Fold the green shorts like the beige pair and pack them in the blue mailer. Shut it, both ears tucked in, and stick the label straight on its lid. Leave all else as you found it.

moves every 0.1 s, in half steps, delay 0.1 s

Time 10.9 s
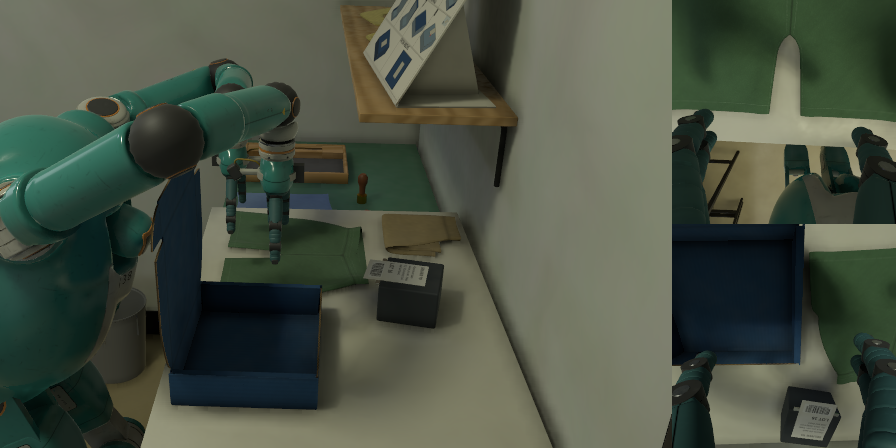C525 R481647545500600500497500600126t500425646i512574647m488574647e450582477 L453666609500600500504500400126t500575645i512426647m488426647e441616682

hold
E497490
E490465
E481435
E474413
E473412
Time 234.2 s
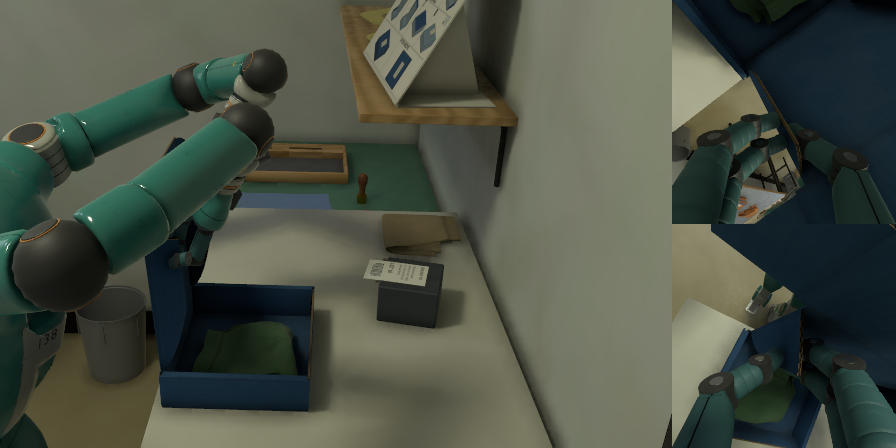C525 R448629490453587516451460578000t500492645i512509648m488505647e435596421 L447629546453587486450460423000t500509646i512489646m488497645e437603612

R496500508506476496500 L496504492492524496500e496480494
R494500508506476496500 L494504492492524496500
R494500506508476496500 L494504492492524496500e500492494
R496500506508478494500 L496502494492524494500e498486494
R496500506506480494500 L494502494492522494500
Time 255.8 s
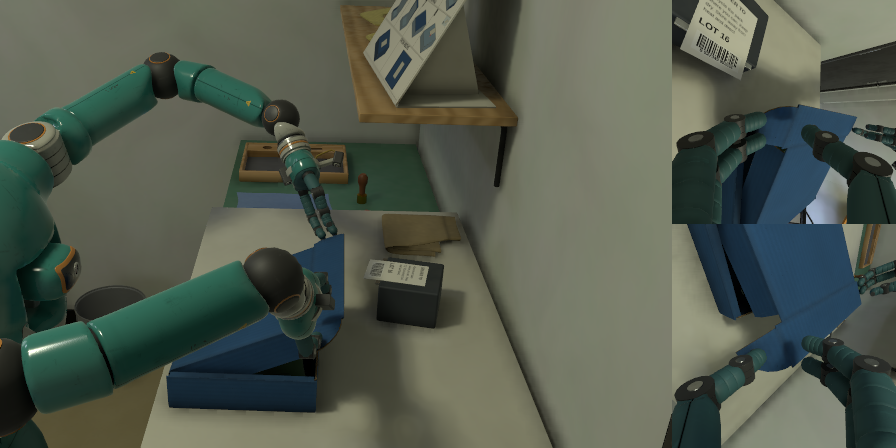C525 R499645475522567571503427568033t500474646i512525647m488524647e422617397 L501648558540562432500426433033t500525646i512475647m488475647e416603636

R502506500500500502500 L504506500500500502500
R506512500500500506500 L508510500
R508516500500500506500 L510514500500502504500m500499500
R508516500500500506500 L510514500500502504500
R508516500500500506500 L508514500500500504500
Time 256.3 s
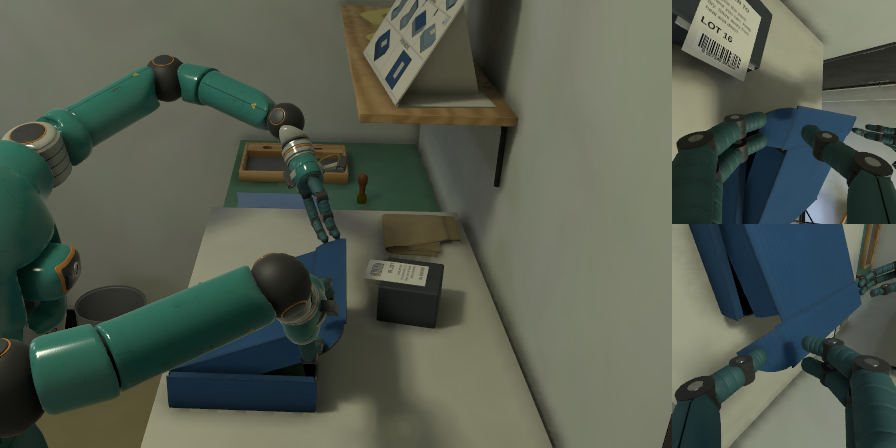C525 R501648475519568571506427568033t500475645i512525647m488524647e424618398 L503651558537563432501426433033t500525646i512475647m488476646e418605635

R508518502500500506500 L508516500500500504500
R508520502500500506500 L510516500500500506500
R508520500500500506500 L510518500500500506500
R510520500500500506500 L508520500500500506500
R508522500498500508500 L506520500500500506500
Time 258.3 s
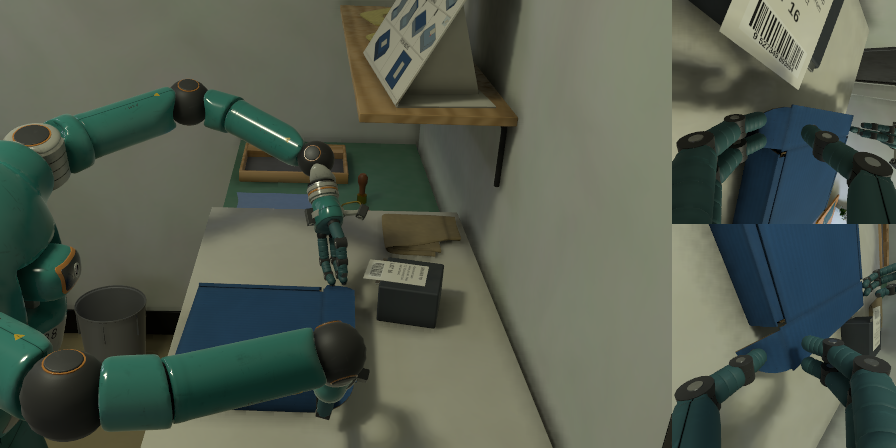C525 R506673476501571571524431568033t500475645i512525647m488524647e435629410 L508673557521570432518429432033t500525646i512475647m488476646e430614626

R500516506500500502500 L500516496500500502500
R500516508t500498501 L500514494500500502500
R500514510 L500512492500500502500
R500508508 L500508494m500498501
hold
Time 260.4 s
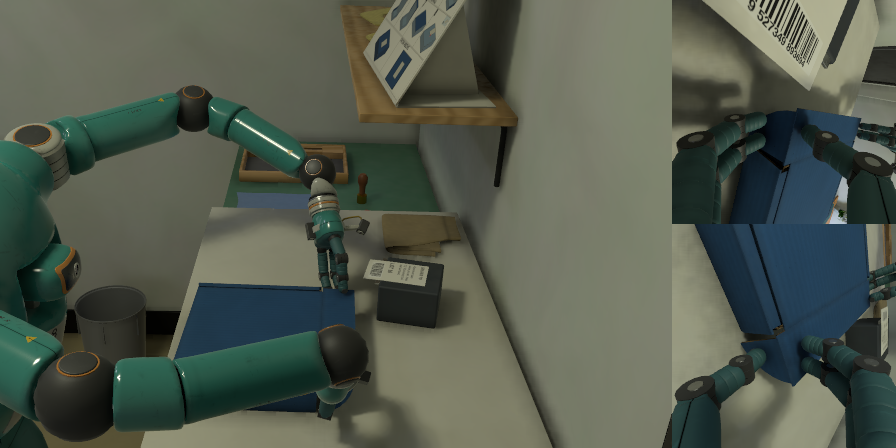C525 R507677481501571571525431568033t500474646i512525647m488524647e437632413 L508678552520571432520429432033t500525646i512475647m488474646e433616623

R500502506 L500502494
R500504506 Lm500502500
R500504504 L500502496
hold
R500502502 Lm500502500
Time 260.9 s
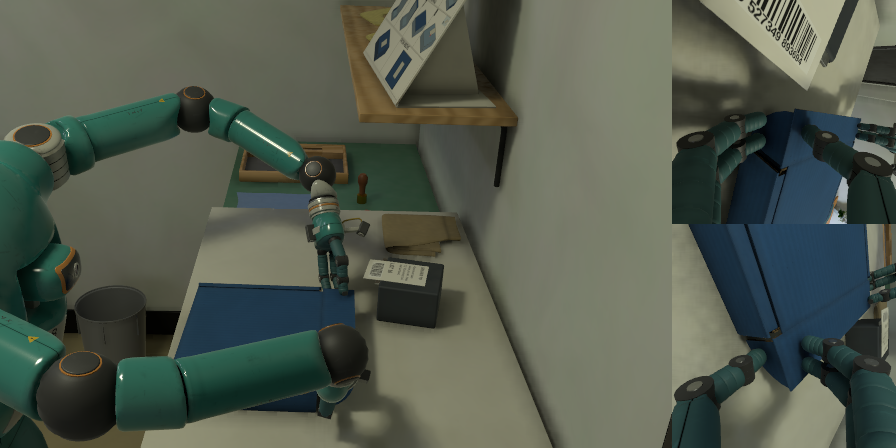C525 R507677482501571571525431568033t500474645i512525647m488525647e437632414 L508678551520571432520429432033t500525646i512475647m488475646e433617623

hold
hold
hold
R500502502 L500502498t500501500
R500504502m500500499 Lm500502500
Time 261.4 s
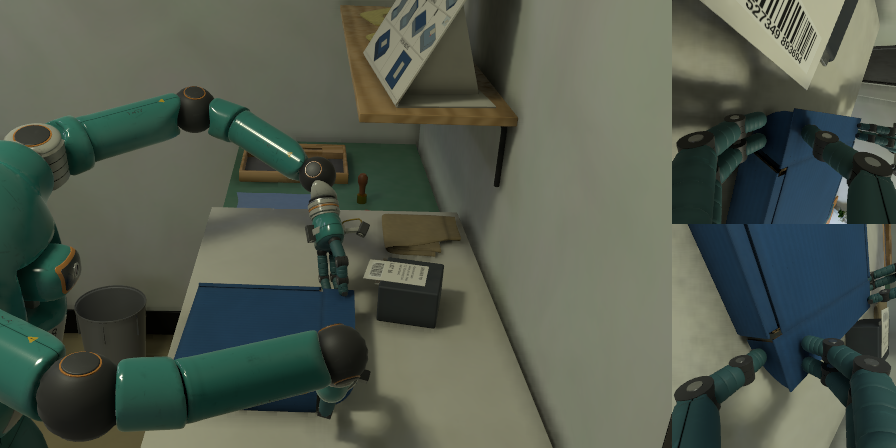C525 R507677483501571571525431568033t500475645i512525647m488525647e437632414 L508679551520571432520429432033t500526646i512475647m488475647e433617623

L500504496
R500504502
Rm500499500 L502504498
R500504500 Lt500499500
R502506500t500500501 L500506500
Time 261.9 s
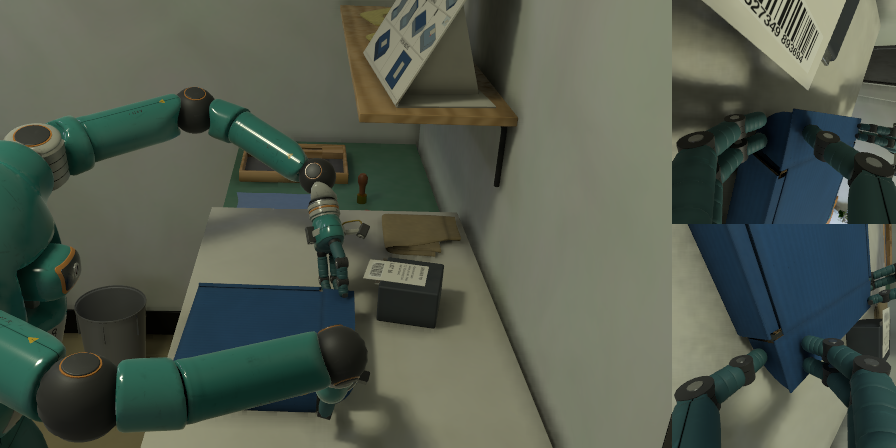C525 R507678483501571571525431568033t500475645i512525647m488526646e437633414 L508679551520571432520429432034t500526645i512475647m488476647e433617623

Rm500498501 L500506500
R500504502 L502506500
R500506502m500497500 L502508500m500500501
L500508498502500502500t500498500m500500501
R500506502500500502500 L500508498m500499500
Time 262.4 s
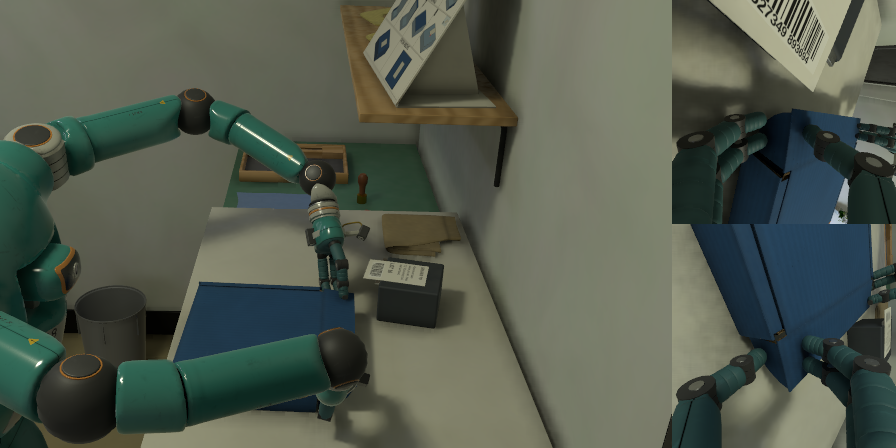C525 R507679483501571571525431568033t500475646i512525647m488525647e437633414 L509680551520571432520429432034t500527646i512475647m488476647e434617622

L500508500m500500499
R502506500i500499500 L500508500500500500500
R502506502500500500500t500500499 L500508500
Rm500497499 L500508498t500497499
L500508498
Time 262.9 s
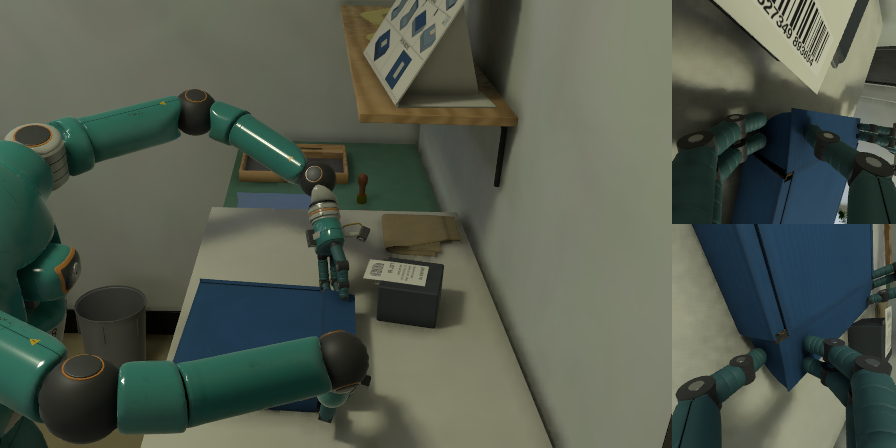C525 R507679483501570571525431568034t500474645i512525647m488525647e437634414 L509681551521571432520429432035t500527646i512475647m488475646e434618622

Lt500496499
Ri500498500 Lm500501500
Rt500501500
hold
L498504500t500495500
R498502500i500497500 L498502500
Rt500502500
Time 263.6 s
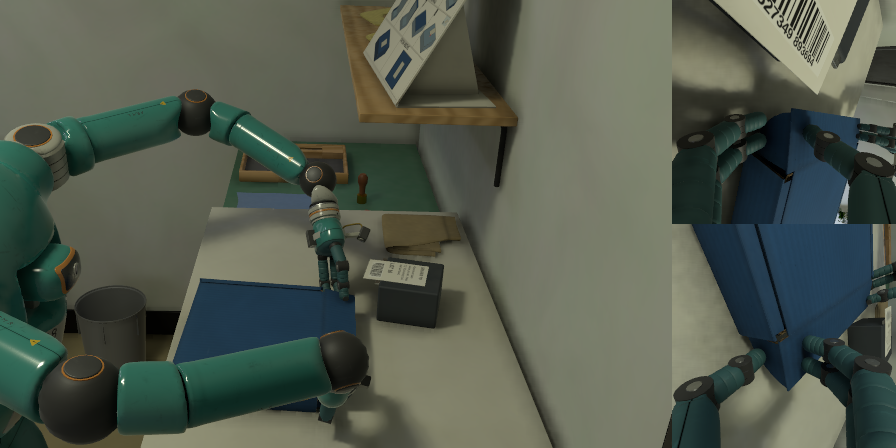C525 R507679483501570571525431568034t500474645i512525647m488524646e437634414 L509681551521570432520429433034t500526646i512475647m488475647e434618622

R500500500i500497499 L500502500t500495499
R500500500m500499500 L500502500
L498500500
R500498500 L498500502m500502500
L500500502
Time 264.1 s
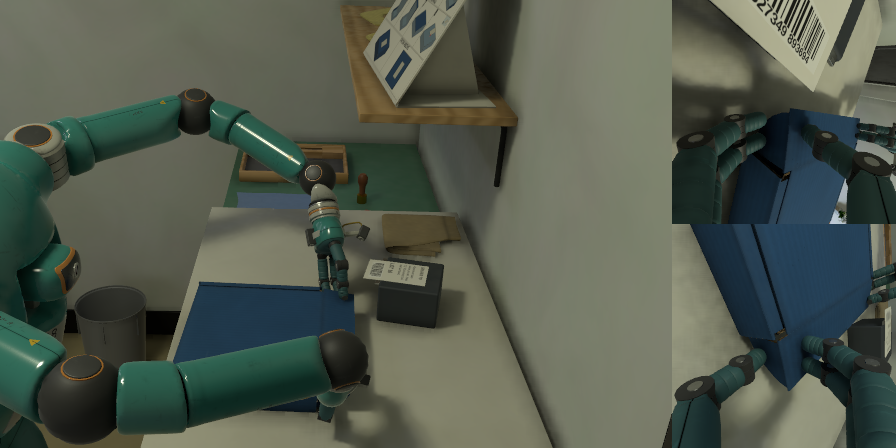C525 R507679483501570571525431568033t500474646i512524646m488524647e437634414 L508680551520571432520429432033t500525646i512475647m488475647e433617623

hold
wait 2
Ri500499500 L500502502
hold
R500500500 L500502504m500502499
hold
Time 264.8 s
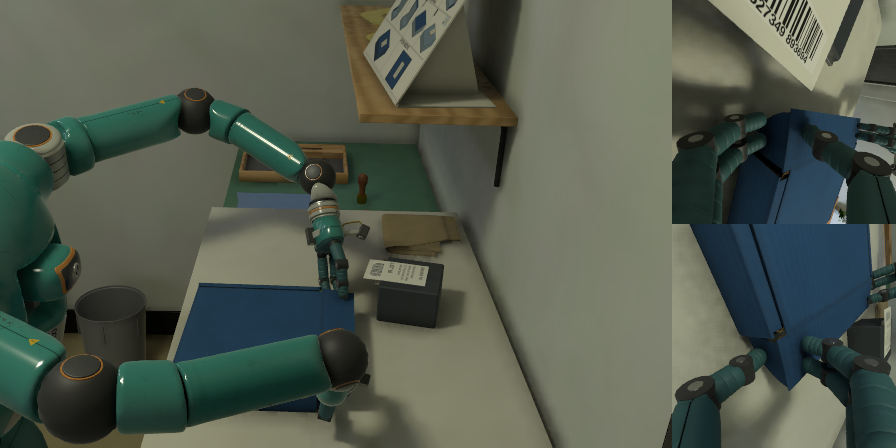C525 R507679482501570571525431568033t500474646i512524646m488524647e437633414 L508680551520571432520429432033t500525646i512475647m488476647e433617623

Lt500497498
hold
Ri500500501
Lt500497499
R500502500 L500504500
R500504500 Lt500497500m500500501
L500504500
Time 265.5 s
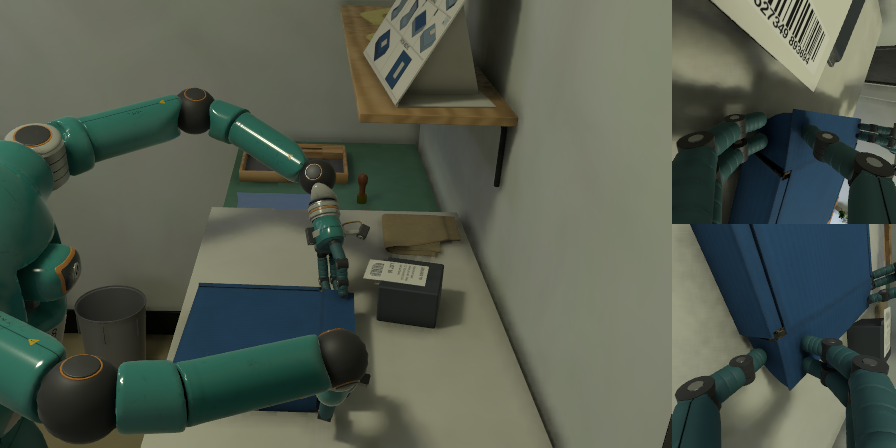C525 R507679482501570571525431568033t500475646i512524647m488525647e437633414 L508680551520571432520429432032t500525645i512475647m488477646e433617623

R500504502i500500499 L500506500
R500506502 L500508500t500497500
Lm500500499
Lt500497500
R498506500e500494498 L498508500
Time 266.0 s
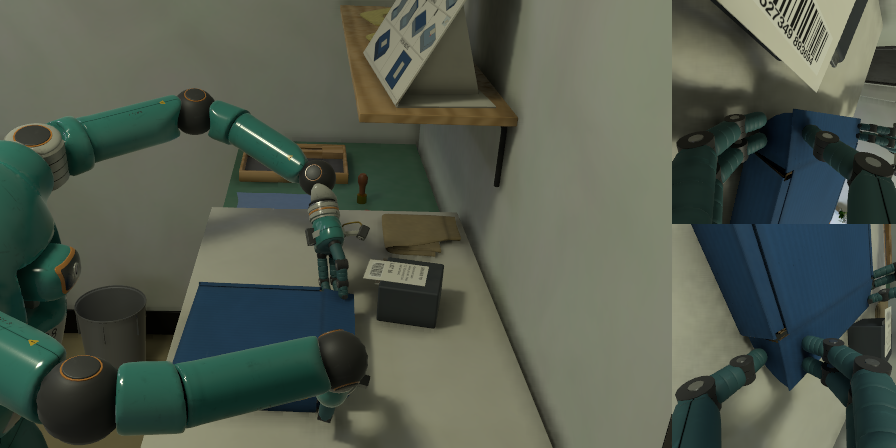C525 R507679482501570571525431568033t500475645i512525646m488525647e437634414 L508680551520571432520429432033t500526646i512475647m488475647e433618623

Rt500500499
R500500500500500500500 L500500500500500500500
Rt500499500
Lt500496499
hold
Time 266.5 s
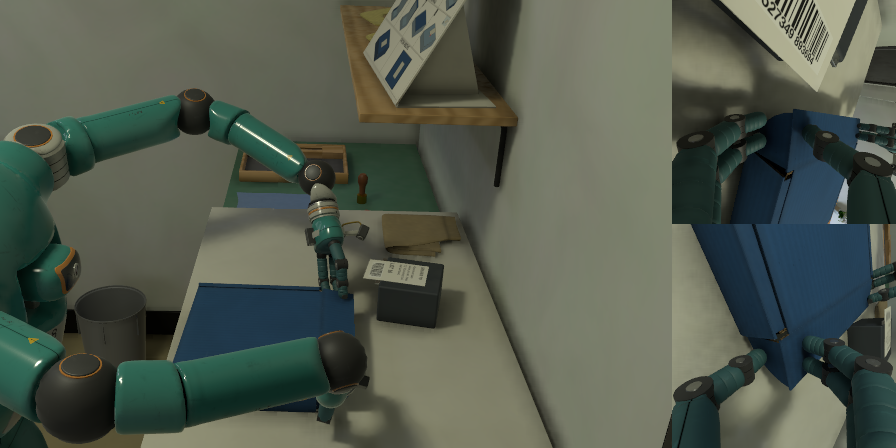C525 R507679482501570571525431568034t500474645i512525646m488525647e437633414 L508680551521570432520429433034t500526646i512475647m488475646e433618623

Ri500499501m500497500
Lm500501500
R500502502m500497499
Rt500500501i500498500 L500502498m500501501
hold
R500502502 L500504496
hold
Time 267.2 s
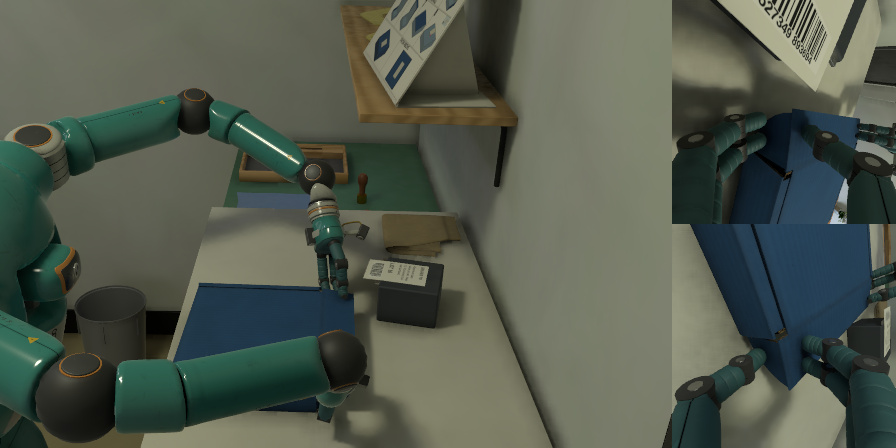C525 R507679482501570571525431568033t500474646i512524647m488524646e437633414 L508680551521570432520429433033t500525645i512475647m488475647e433618623

hold
Rt500501500 L500504496
Ri500499499m500499500 Lm500501499
hold
Rt500501499
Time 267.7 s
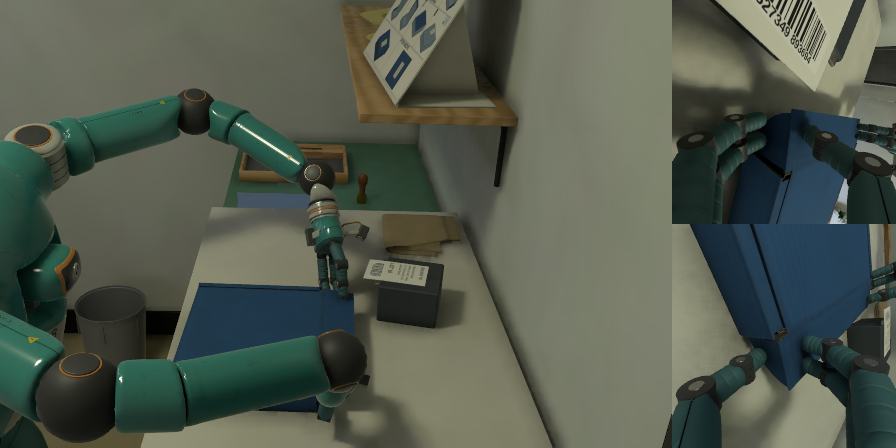C525 R507679483501570571525431568033t500474646i512524646m488524646e437633414 L508680551521570432520429433032t500525645i512475647m488475647e433618623

Lt500498500
R500502502m500499500
hold
Ri500499500
Ri500500501 Lt500499500
Ri500500501
R498504502i500501500
Ri500500499m500500501 L498504498
hold
R498504502i500499500 L498506498
Rm500499500 Lt500499500
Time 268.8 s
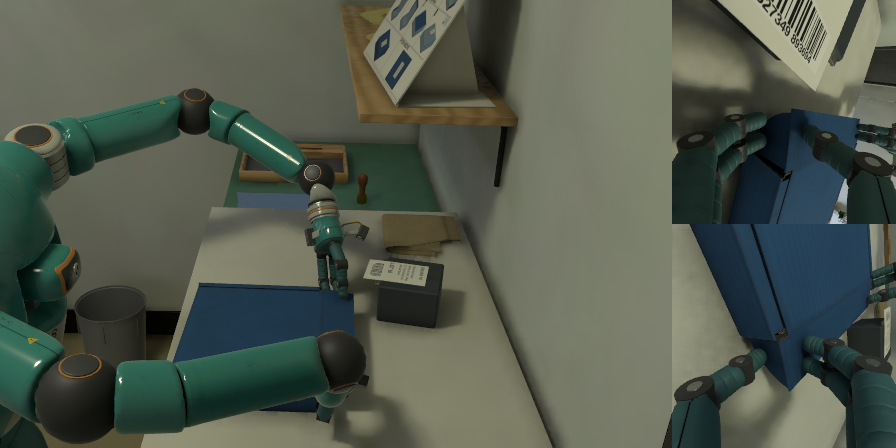C525 R506679483501570571525431568034t500475645i512525646m488525647e437633413 L508680551521570432520429433033t500525645i512475647m488476646e433618623

R498506502 L496506496502502502500t500499500m500501500
hold
R498506502 L496508496
Rt500500501i500498500m500498499
hold
R498506502m500497499
Ri500497500
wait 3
Rm500496499
Rt500500499i500496499 Lm500500501
L496506494t500497501
hold
hold
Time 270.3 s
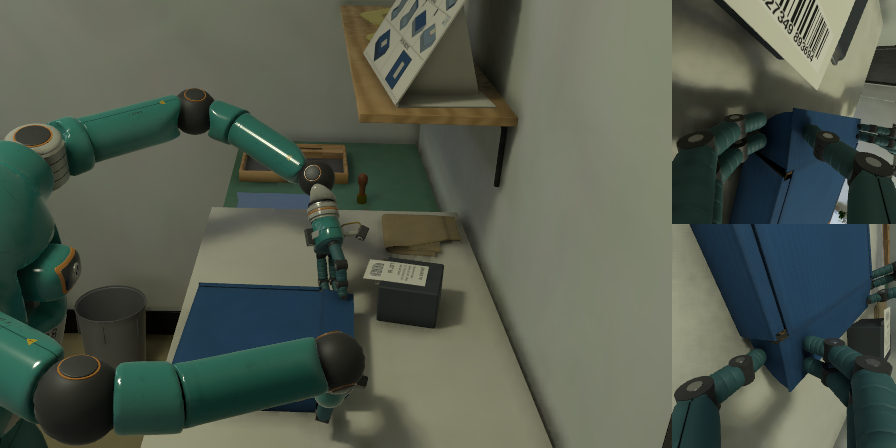C525 R506679483501570572525431567034t500474645i512525646m488525646e437633413 L508680551521571432520429432034t500526646i512475647m488475647e433618623

Ri500496500m500496500
Rt500502500i500497500m500498500 Lt500497499m500500499
Rt500505499i500496499m500496499
Lt500498499m500501499
hold
L496508494
Ri500495499
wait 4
R500504500 L498506494m500502500
hold
hold
hold
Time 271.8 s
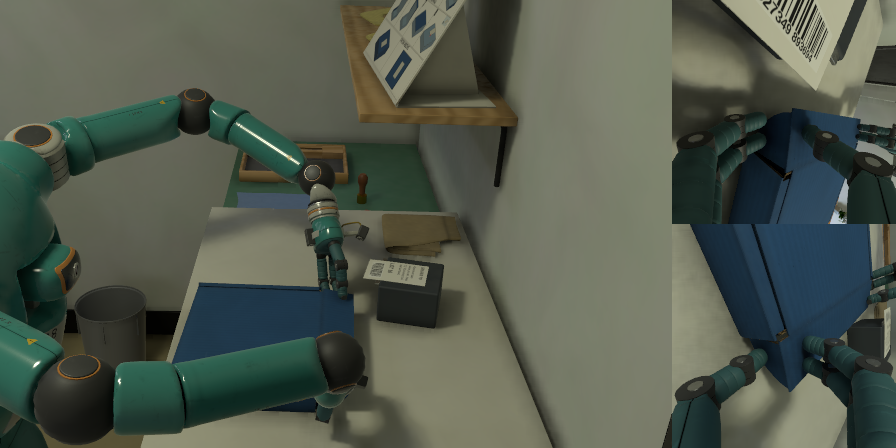C525 R506679483501570572525431567033t500476645i512525646m488525646e437633413 L508680551520571432520429432033t500526645i512475647m488475647e433618623

R500504498
R500502498 L498504494
Rt500503499 Lm500502499
Rm500495499
hold
Rt500501500m500496499
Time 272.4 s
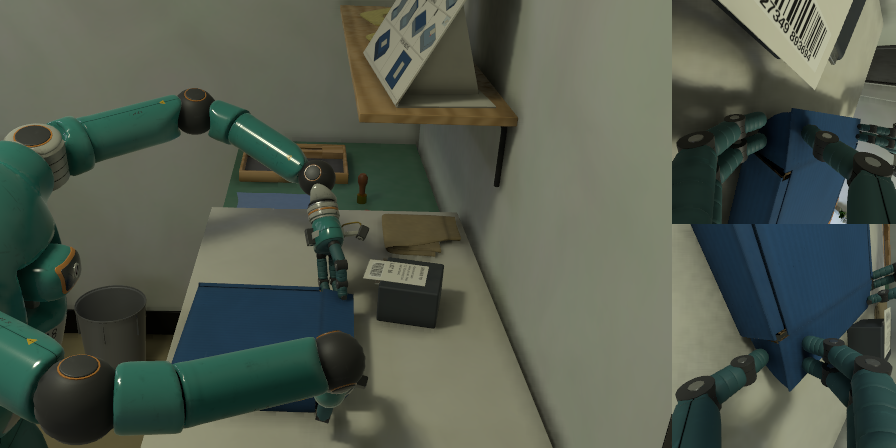C525 R506679482501570571525431568031t500477645i512525646m488525646e437633413 L508680551520571432520429432033t500525645i512475647m488476646e433617623

Ri500496499
Ri500497500m500497500 Lm500501500
Rt500500501i500498500m500498500
hold
Rt500496500i500499500m500499500
Rt500496499
hold
Rt500497499i500499500m500499500
Rt500498499
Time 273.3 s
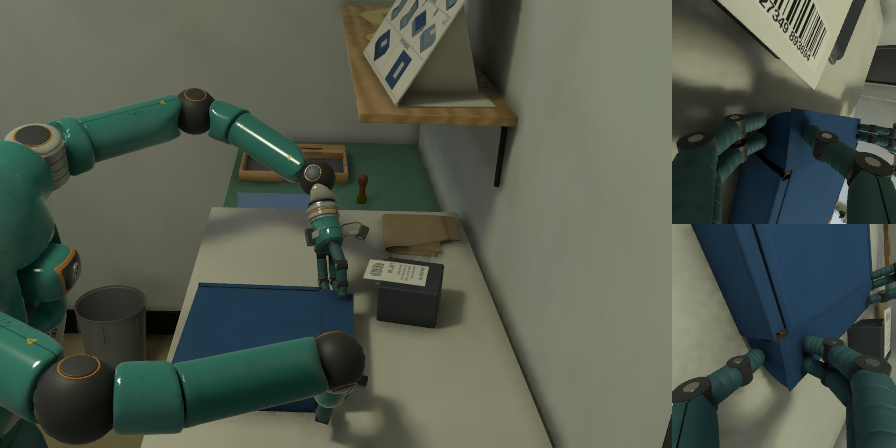C525 R506679482501570571525431568036t500472644i512525647m488525647e437633413 L508680551520571432520429432033t500525645i512475647m488476646e433617623

hold
hold
Lt500499500m500500501
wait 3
R500504502 L498506496
Lm500501499
hold
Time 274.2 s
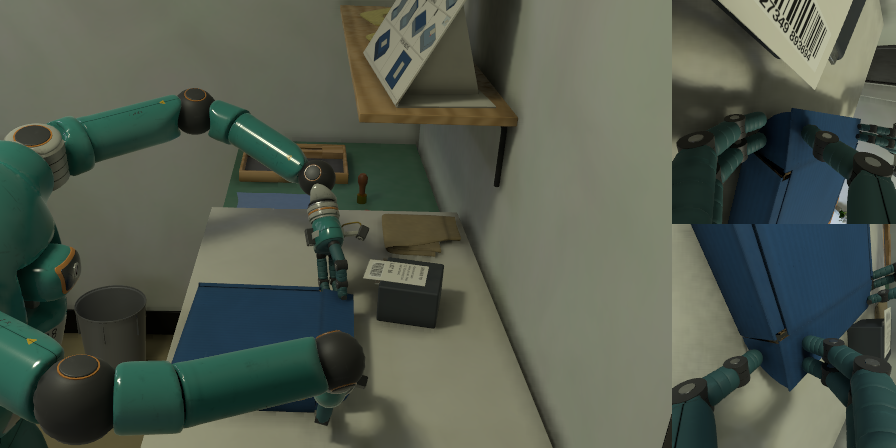C525 R506679482501570571525431568037t500471644i512525647m488525647e437633413 L508680551520571432520429432033t500525645i512475647m488475647e433618623

hold
R500504502
hold
R500504504
hold
hold
R500504504 L498506496
Lt500499501
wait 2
Lt500499500
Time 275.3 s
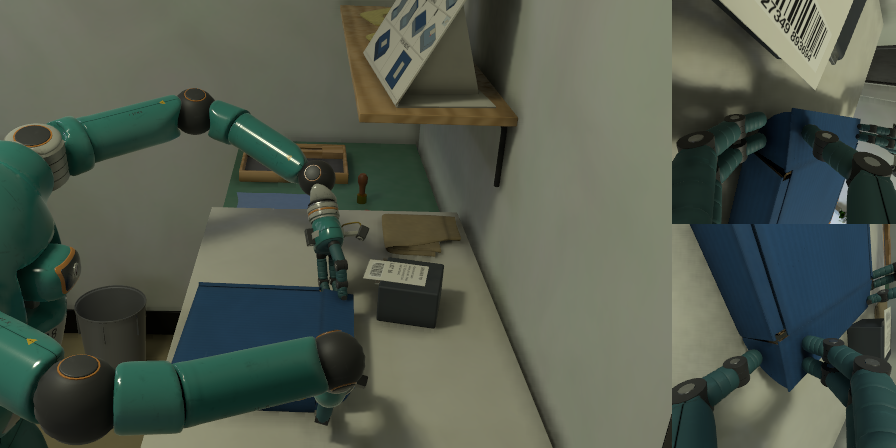C525 R506679483501570571525431568037t500471644i512525647m488525647e437633413 L508680551520571432520429432033t500526646i512475647m488475647e433618623

hold
hold
Rt500502502
hold
hold
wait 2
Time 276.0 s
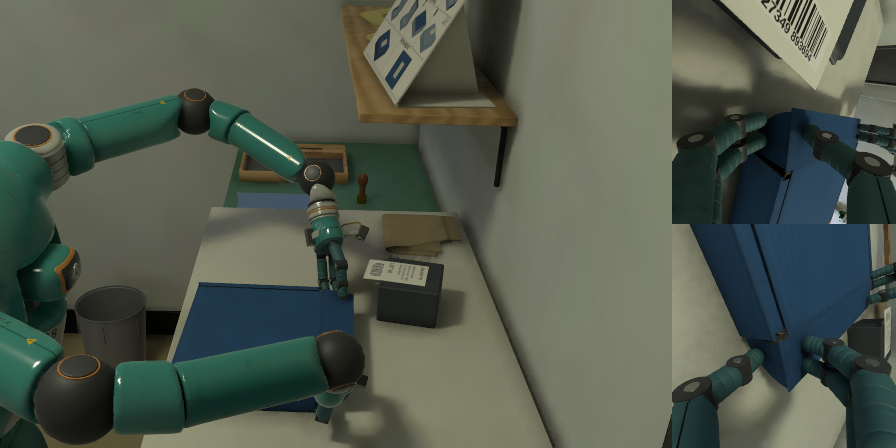C525 R506679483501570571525431568036t500472645i512525647m488525647e437633413 L508680551520571432520429432033t500526646i512475647m488475646e433618623

Lt500499499
Lm500501500
hold
Lt500498500
hold
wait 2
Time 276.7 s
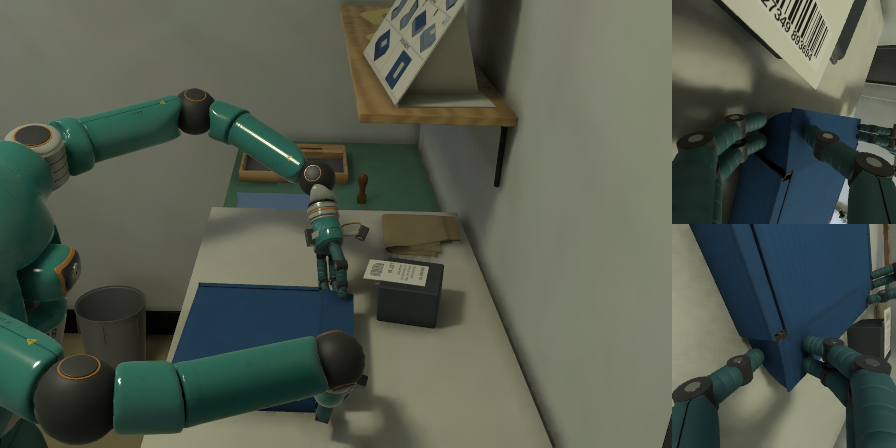C525 R506679483501570571525431568036t500472646i512525647m488524646e437633413 L508680551520571432520429432033t500526645i512475647m488476647e433618623

hold
L498506498
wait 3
Lt500498500
R498506504
hold
L496506496t500497500
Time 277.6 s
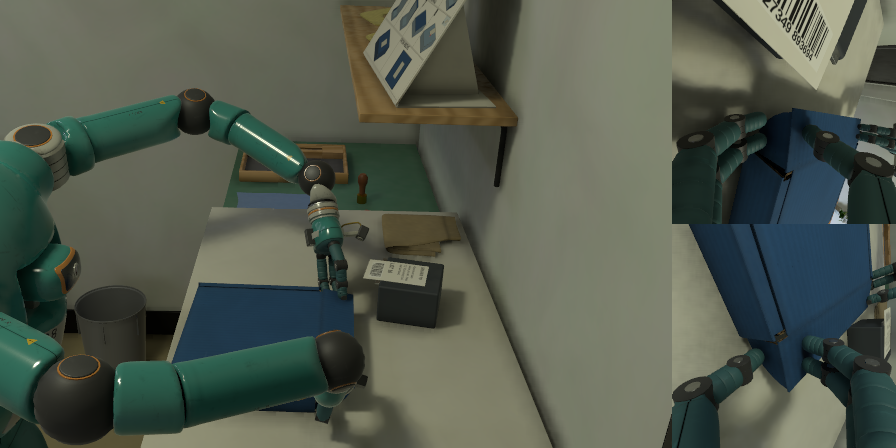C525 R506679483501570571525431567036t500472646i512525647m488525647e437633413 L508680551520571432520429432034t500526645i512475647m488476647e433618623

L496508496
R498506502
Lt500497500
R498506502 Lm500500501
L496508496
R498508504
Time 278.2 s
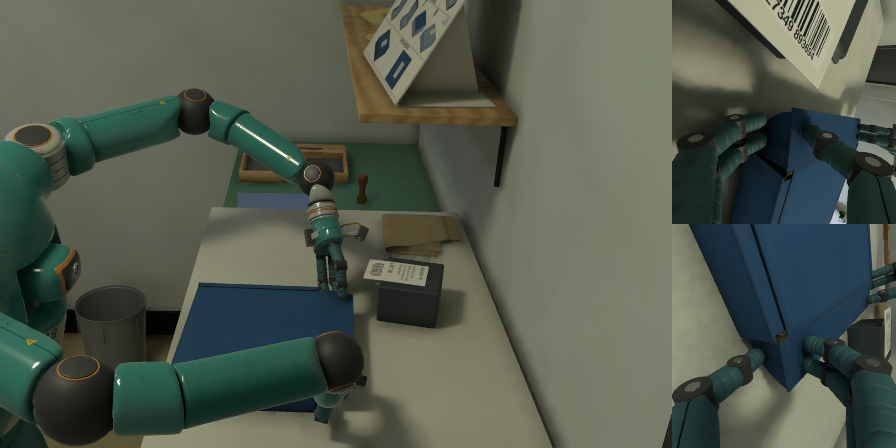C525 R506679483501570572525431567036t500472646i512526647m488525647e437633413 L508681551521571432520429432034t500526646i512475647m488475647e433618623

hold
L496510496m500500499
Rt500501501
Lt500496499
Rt500502501
Lm500501500
R498508504
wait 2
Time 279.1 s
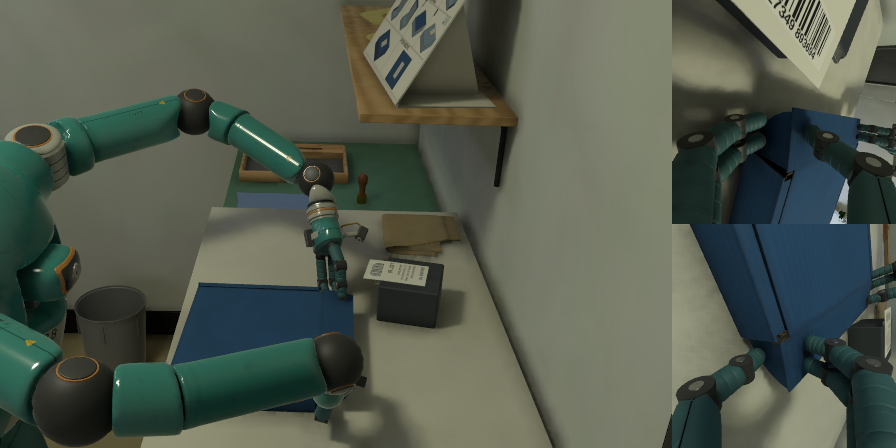C525 R506680483501570572525431567036t500473647i512527647m488525647e436633413 L508681551521571432520429432034t500526646i512475647m488475647e433618623

Rt500495500i500499500m500499500 Lt500495500
Rm500499500 Lm500501500
Rt500495499
Rt500495499m500499500 Lt500495499
Rt500497500
Ri500499500 Lm500502499
hold
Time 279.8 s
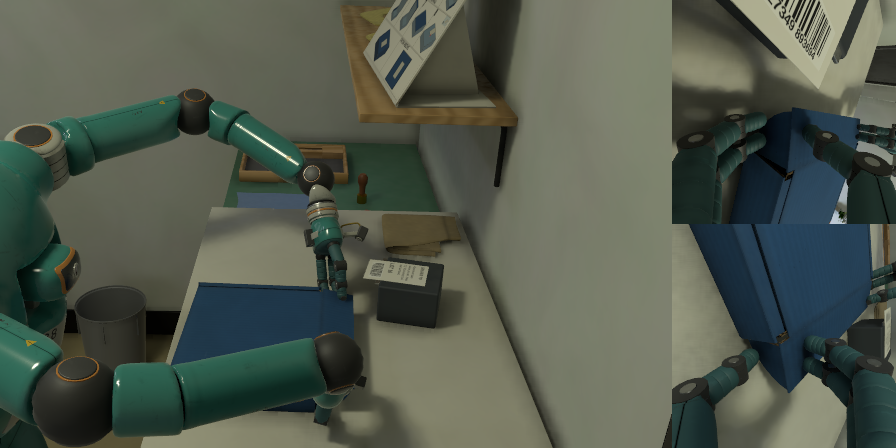C525 R506680483501570572525430567043t500466646i512527647m488526647e436633413 L508681551521571432520429432034t500526646i512475647m488475647e433618623

Lt500495499
hold
hold
Lt500501500i500497500m500496500
Lt500501500
Lt500499500m500496500
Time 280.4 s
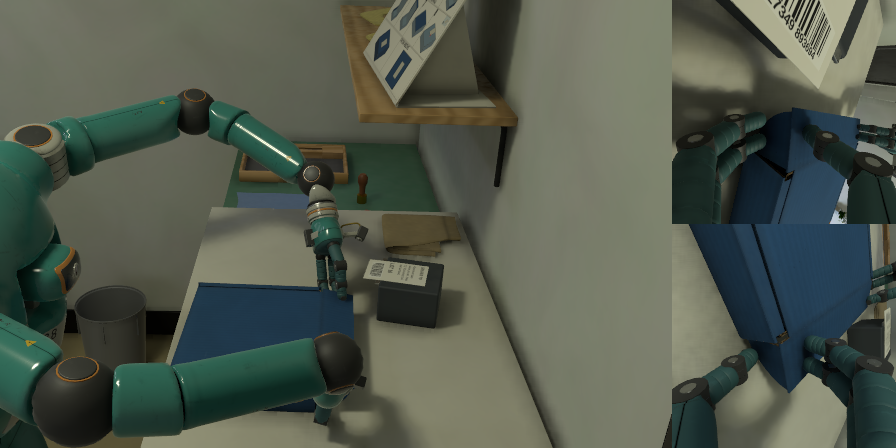C525 R506680483501570572525430567043t500466646i512527647m488526647e436633413 L508681551521571432520429432036t500527646i512474647m488474646e433618623

Lt500499500m500497500
Lt500498500m500499500
Lm500501500
Lm500501500
hold
hold
